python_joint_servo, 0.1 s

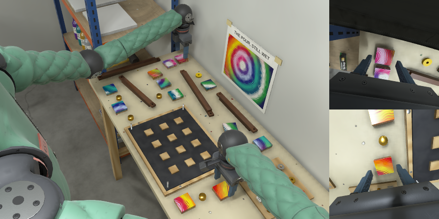R joints 81 43 -108 115 -107 71 -102, 643 -142 49, -1 0 -100, 5 100 0, 67. L joints 47 30 -16 55 33 -99 -10, 946 576 50, 0 0 -100, -7 -100 0, 68. Torso joints 781. Base. Camera 144 -590 1029, 37 61 -70, 85 -52 -1
right.servo_j([1.412, 0.756, -1.884, 2.003, -1.869, 1.242, -1.779])
right.gripper.move(0.067)
left.servo_j([0.829, 0.529, -0.281, 0.952, 0.573, -1.724, -0.169])
left.gripper.move(0.068)
torso.move(0.781)
base.move(0.000, 0.000, 0.000)

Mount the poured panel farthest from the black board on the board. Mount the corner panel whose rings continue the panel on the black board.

right.servo_j([1.386, 0.748, -1.892, 1.982, -1.895, 1.223, -1.781])
left.servo_j([0.820, 0.522, -0.283, 0.926, 0.568, -1.690, -0.177])
